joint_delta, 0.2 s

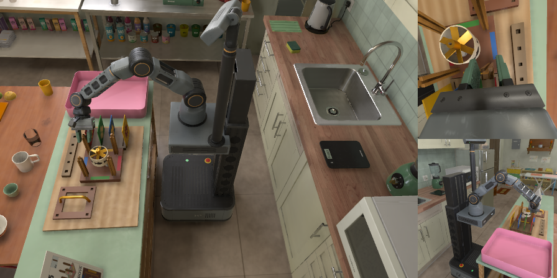R joints -10 42 86 46 56 70, 570 206 159, -2 60 -80, 100 5 1, 34. Torso joints 516. Base. Camera 106 1133 1336, -8 -62 -78, -100 4 7

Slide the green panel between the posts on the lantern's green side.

R500489503496506508500 B500500500
